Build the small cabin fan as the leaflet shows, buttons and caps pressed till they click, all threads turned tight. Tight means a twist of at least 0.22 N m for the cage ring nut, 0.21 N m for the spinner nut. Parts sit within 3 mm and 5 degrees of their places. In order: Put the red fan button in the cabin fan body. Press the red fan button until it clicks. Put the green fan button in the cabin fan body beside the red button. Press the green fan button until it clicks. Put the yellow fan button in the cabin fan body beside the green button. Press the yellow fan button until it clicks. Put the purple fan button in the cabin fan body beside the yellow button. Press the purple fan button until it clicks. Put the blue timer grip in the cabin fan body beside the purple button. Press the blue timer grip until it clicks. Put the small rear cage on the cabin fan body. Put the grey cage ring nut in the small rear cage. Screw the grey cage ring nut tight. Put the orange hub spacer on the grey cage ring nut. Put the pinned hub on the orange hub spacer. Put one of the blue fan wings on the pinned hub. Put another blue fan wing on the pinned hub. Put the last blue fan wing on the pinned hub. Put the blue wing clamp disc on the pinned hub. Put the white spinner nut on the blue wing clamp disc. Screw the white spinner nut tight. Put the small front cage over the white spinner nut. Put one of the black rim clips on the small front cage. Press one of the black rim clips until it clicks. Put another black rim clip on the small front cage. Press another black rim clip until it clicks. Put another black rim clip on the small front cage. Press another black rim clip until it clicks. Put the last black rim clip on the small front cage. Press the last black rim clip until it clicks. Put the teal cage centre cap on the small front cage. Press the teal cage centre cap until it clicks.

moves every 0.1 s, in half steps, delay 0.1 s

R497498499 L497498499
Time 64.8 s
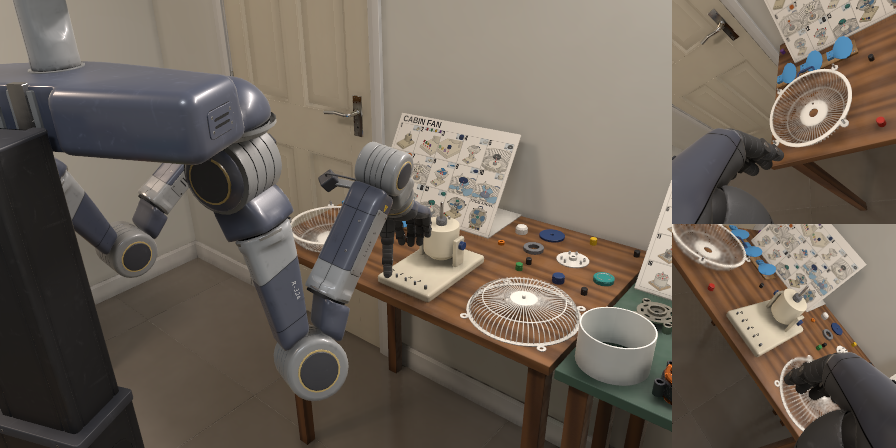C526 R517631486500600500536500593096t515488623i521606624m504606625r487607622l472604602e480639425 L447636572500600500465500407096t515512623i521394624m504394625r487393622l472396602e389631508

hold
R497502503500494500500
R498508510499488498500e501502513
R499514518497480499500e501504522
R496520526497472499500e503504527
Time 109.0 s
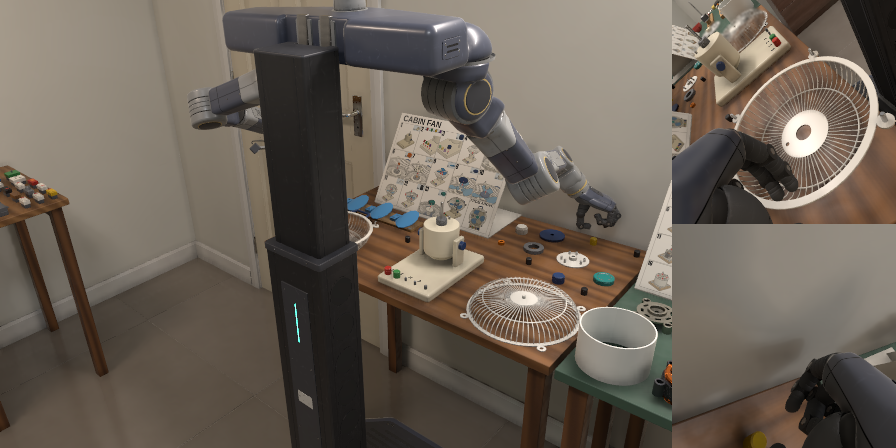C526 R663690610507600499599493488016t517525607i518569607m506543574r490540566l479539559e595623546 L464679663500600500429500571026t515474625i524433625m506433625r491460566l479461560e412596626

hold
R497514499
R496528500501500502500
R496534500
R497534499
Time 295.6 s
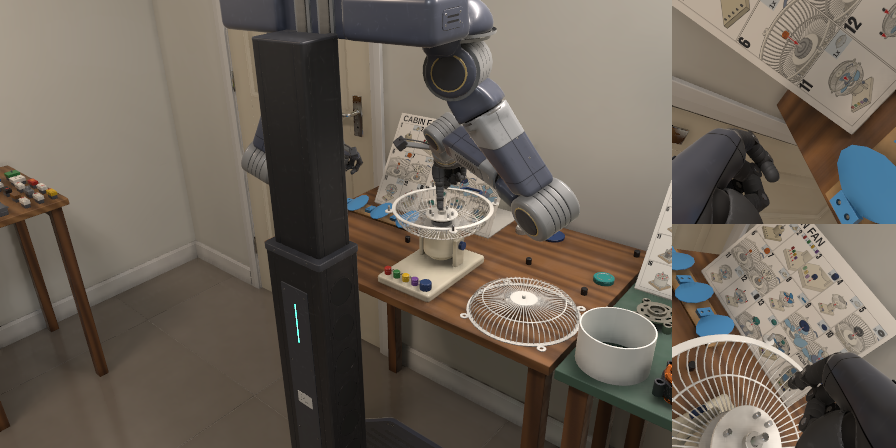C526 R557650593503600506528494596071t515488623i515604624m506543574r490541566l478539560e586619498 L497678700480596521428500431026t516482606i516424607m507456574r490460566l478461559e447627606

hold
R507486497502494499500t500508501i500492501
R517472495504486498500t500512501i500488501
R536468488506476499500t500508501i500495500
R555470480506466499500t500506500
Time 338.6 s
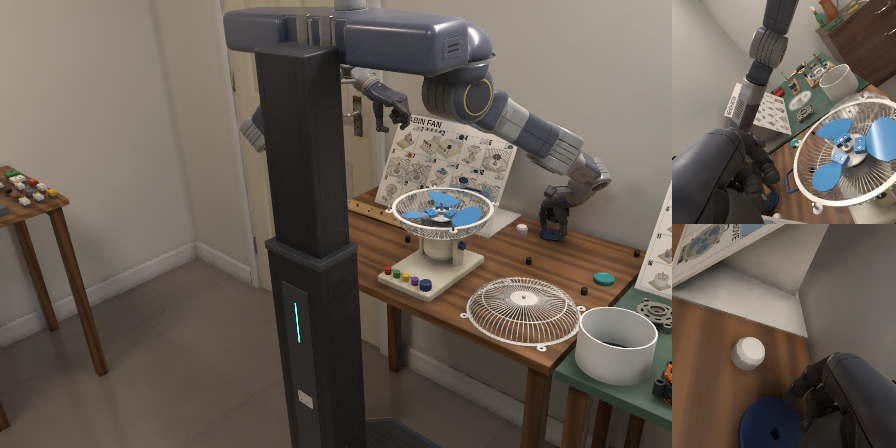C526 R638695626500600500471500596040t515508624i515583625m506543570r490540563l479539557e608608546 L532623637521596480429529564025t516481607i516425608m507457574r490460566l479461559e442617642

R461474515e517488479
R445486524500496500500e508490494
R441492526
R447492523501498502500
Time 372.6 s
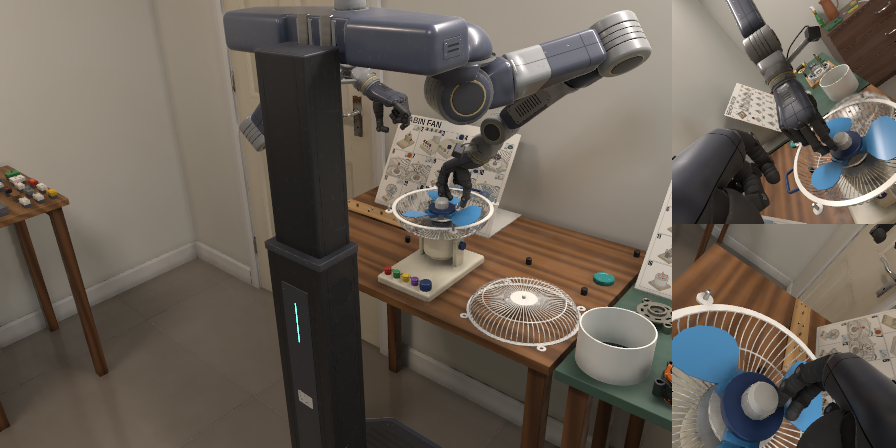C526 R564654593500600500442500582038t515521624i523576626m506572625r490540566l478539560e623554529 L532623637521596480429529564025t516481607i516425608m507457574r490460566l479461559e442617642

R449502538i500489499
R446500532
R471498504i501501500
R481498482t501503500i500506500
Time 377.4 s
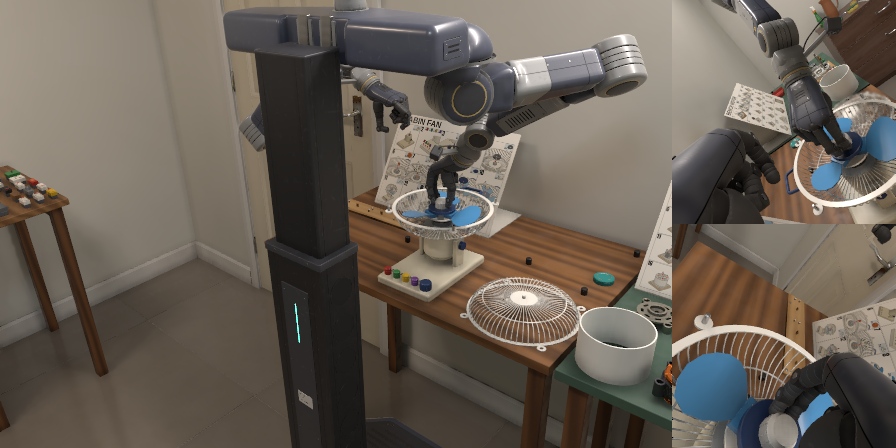C526 R555655593500600499463500593021t509529623i524564624m506566624r490540559l479540554e624575526 L532623637521596480429529564025t516481607i516425608m507457574r490460566l479461559e442617642

R501498502500560500500
R501496502499560498500
R500498500499560498500t514529489r500501499l500501498
R500498500500560500500e464584527
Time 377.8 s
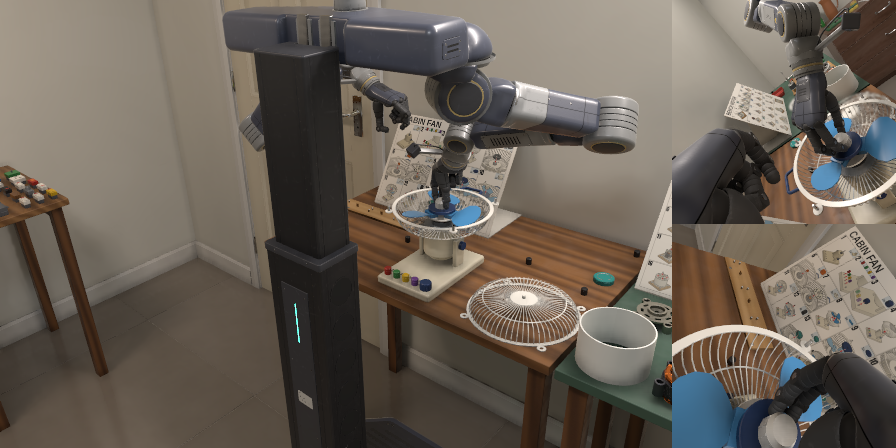C526 R555655593500600500507500600021t507529623i525564624m506566625r490541557l478541552e619597523 L532623637521596480429529564025t516481607i516425608m507457574r490460566l479461559e442617642

R500498500500562500500t517529489r500501499
R500498500499562498500
R500498500499562498500t520529489m499486494r499501499
R499498498499550498500e453556538
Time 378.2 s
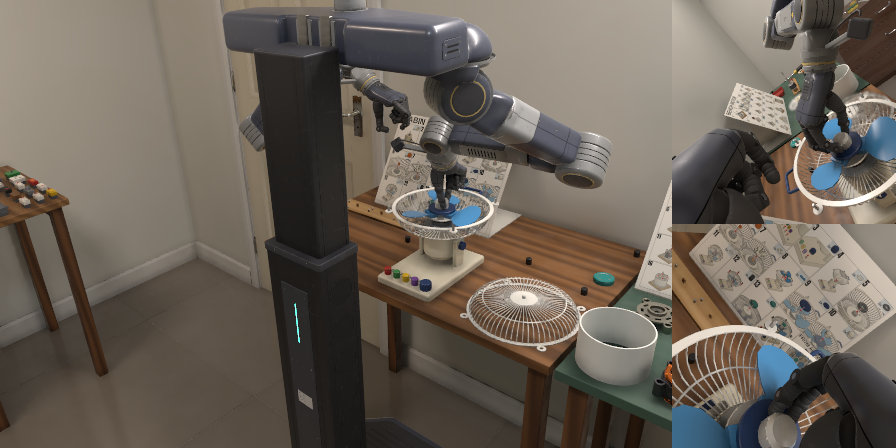C526 R556655593499600500549500587020t505529623i525563624m506566625r490542556l478542551e608614530 L532623637521596480429529564025t516481607i516425608m507457574r490460566l479461559e442617643

R497498499499526498500t523529489i496488496m500487495
hold
hold
hold
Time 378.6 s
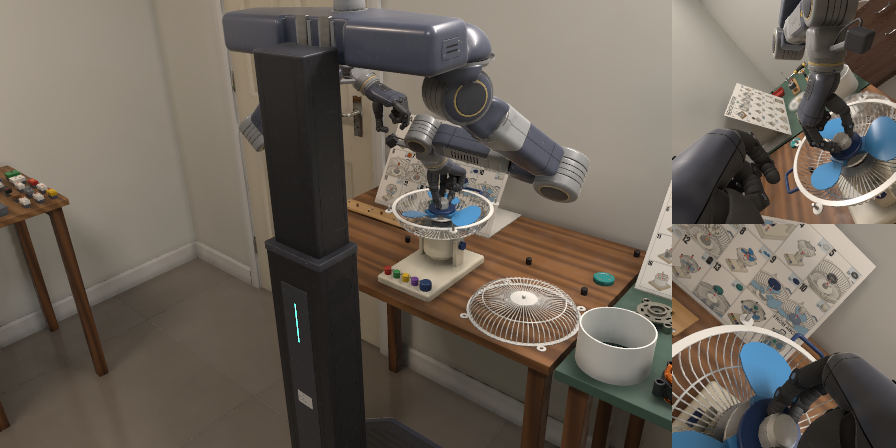C526 R555655593500600500563500578021t511529624i525564625m505567625r490543556l478542551e605617534 L532623637521596480429529564025t516481607i516425608m507457574r490460566l479461559e442617643

Rt510517495i497493498m500492497
Rt501502500i500499500m500499500
Rt500499500i500501500m500501500
Rt500498500i500503500m500502500
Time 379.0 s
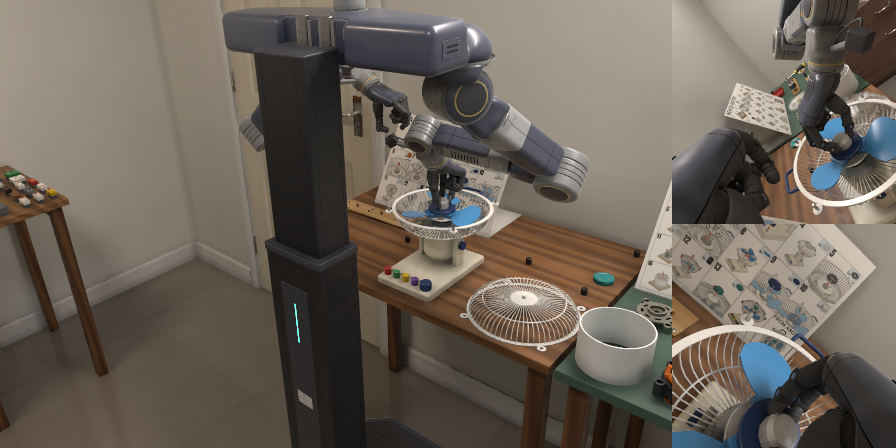C526 R555655593500600500563500578023t511527624i526564625m505567625r490543556l478542551e605617534 L532623637521596480429529564025t516481607i516425608m507457574r490460566l479461559e442617643

Rt500497500i500504500m500504500
Rt501495500i499505500m500505500r500499502l500499501
Rt503495500i499504500m501502500r500499504l500499504
Rt504498500l501497504
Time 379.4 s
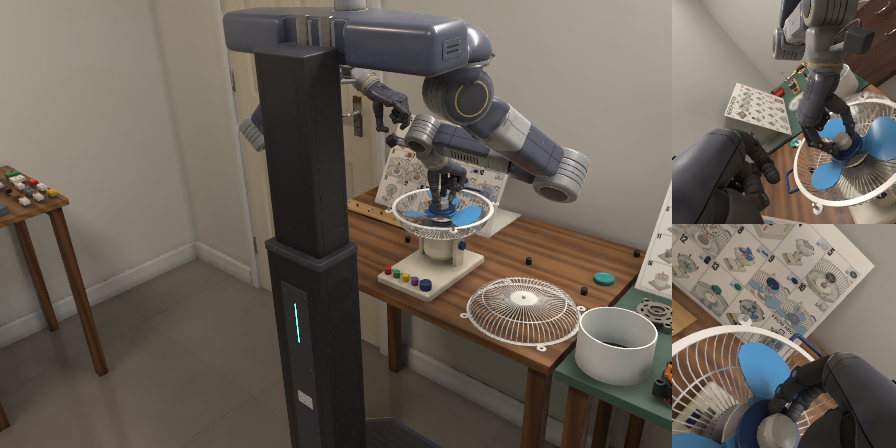C526 R556655593500600500563500577032t511523624i525569625m505572625r490542557l478541551e605617534 L532623637521596480429529564025t516481607i516425608m507457574r490460566l479461559e442617643

Ri499501500r500499506l501499505
Rr500500504
Rr500500503l500500503
Rr500500502
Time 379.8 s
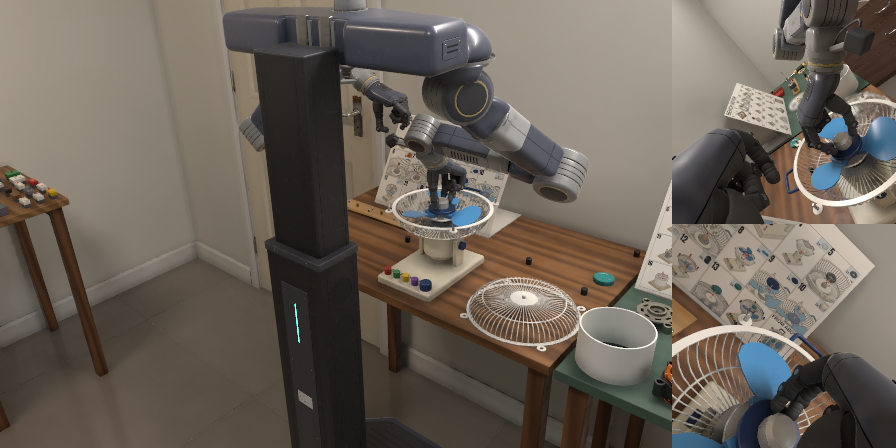C526 R556655593500600500563500577034t515522624i524571625m506571625r490541563l478540557e605618534 L532623637521596480429529564025t516481607i516425608m507457574r490460566l479461559e442617643

Rr500500502l500500502
R499498498500488500500
R500498500500460500500r500499501l501500501
R501498497502438499500r500499501e560422458
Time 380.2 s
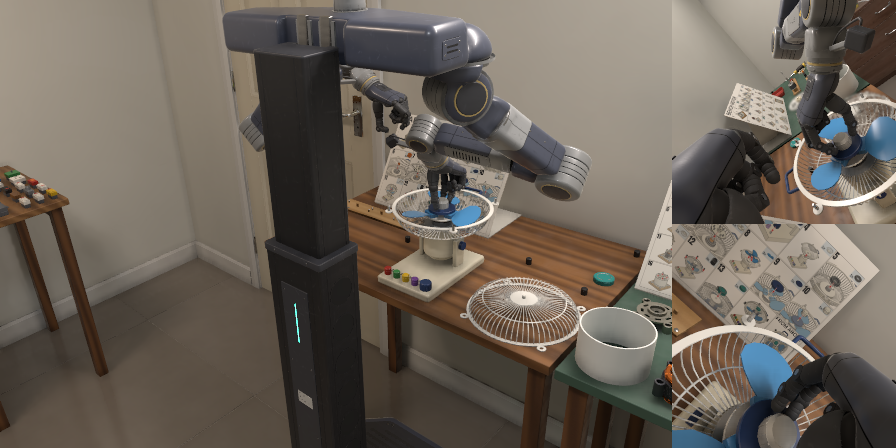C526 R555654594500600500552500585034t515522624i524571625m506571625r490541565l478539559e609613532 L532623637521596480429529564025t516481607i516425608m507457574r490460566l479461559e442617643

R500500496501432502500
R499500494501432502500
R498498496500430500500e544398470
R499498498500444500500t500507500i500494500m500493500
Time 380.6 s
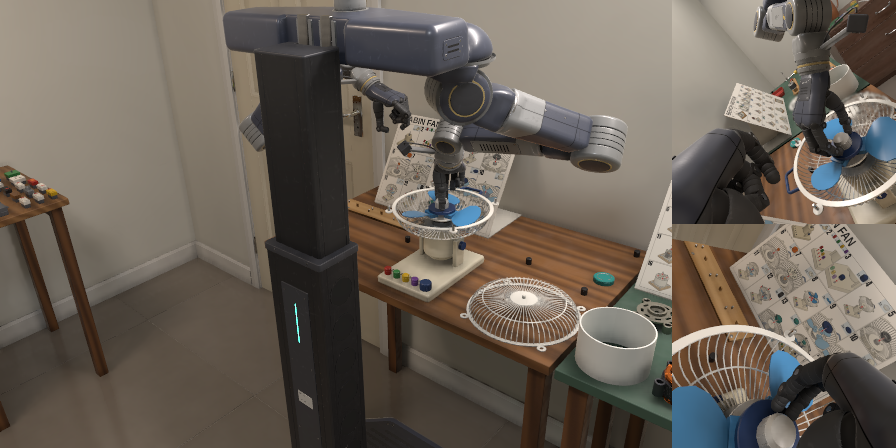C526 R556655593501600500503500600034t515522624i524571625m506571625r490540566l479539559e620593524 L532623637521596480429529564025t516481607i516425608m507457574r490460566l479461559e442617642

R499498498501472502500t500512500i500490500m500489500
Ri500490500m500490500
Rt501506499i499500500m500499499
Rt502517494i498496498m500495496r500500497l500500498
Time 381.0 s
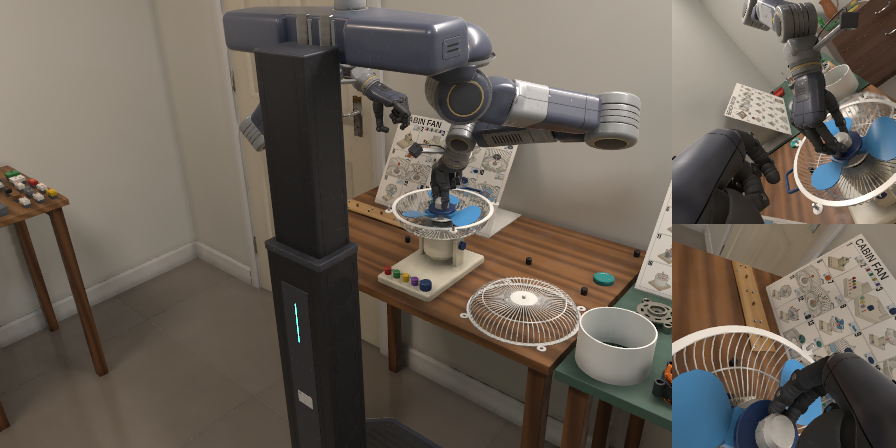C526 R556654593500600500491500600024t514526625i525566626m506565626r490540566l479539559e622587522 L532623637521596480429529564025t516481607i516425608m507457574r490460566l479461559e442617642

Rt503528489i498490496m499490494
R497500499500510500500i498488495m499488494r500500497l501500497
R498498501500530500500t504528489i498485495m499485494r500500497e486544508
R498498501500544500500l501501498
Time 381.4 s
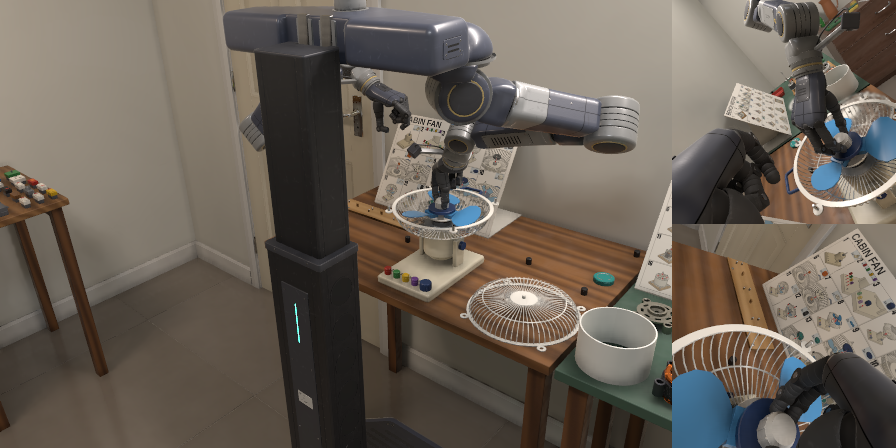C526 R556655593500600500501500600022t512529624i524566624m506566625r490540562l479539556e621592523 L532623637521596480429529564025t516481607i516425608m507457574r490460566l479461559e442617642

R498498501502550499500i498486496r500500497l501501498
R500498500501554497500t509529489l500500498e466572532
R502498499499554498500t512529489r500501497l500500498
R503498501500554500500
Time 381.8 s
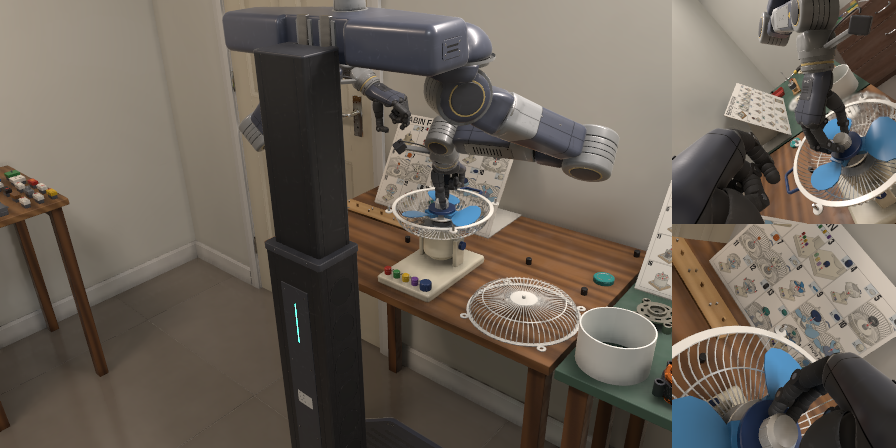C526 R555655593500600500538500592020t505529623i524563624m506566625r490540559l479540554e613608528 L532623637521596480429529564025t516481607i516425608m507457574r490460566l479461559e442617643

R502498499500554500500t517529490i497490497m499484494r500501498l500501498
R503498497499544498500t521529489r500501498
R503498497499524498500t524530489m499483493l500501498
hold
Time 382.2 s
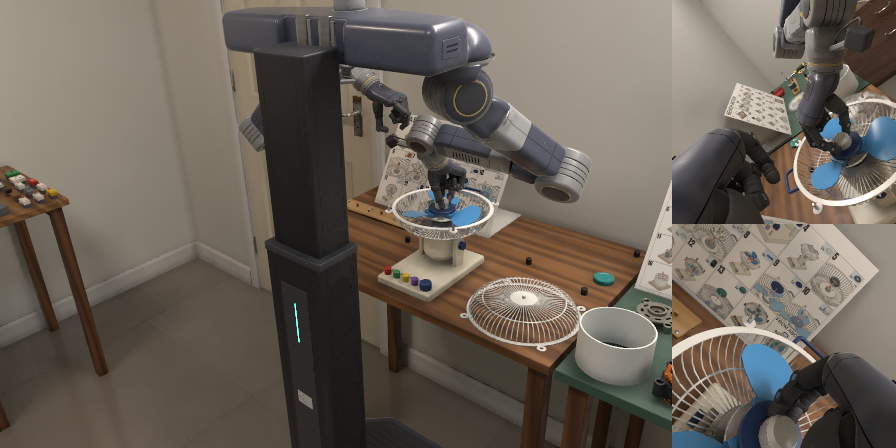C526 R555655594500600500563500578020t503529623i524562624m505566625r490542556l478541551e605618533 L532623637521596480429529564025t516481607i516425608m507457574r490460566l479461559e442617643

Rt525530488i497490496r500501499l500501499
hold
Rt513518496i498494498m500491497
Rt494502499i500499500m500499500r500499500l500499500
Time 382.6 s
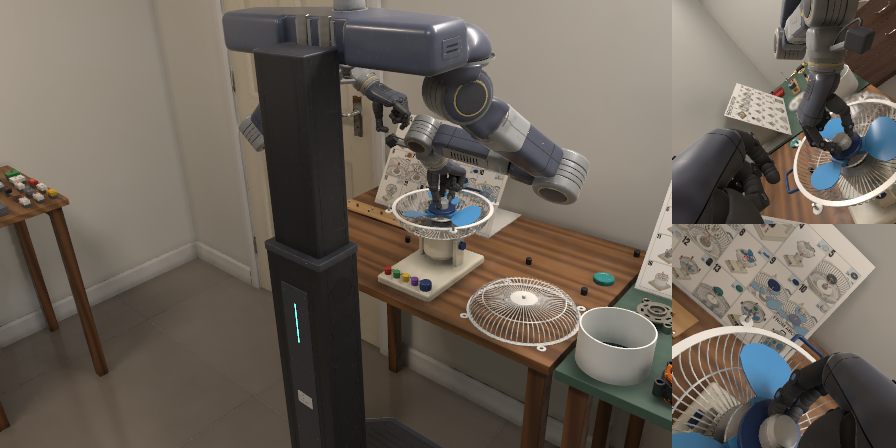C526 R555655593500600500563500578021t510529624i525563624m505567625r490542556l478542551e605618533 L532623637521596480429529564025t516481607i516425608m507457574r490460566l479461559e442617643

Rt493499499i500501500m500501500
Rt494498499i500503500m500502500
Rt497498499i500504500m500503500
Rt501495500i499506501m500505500r500499502l501500501
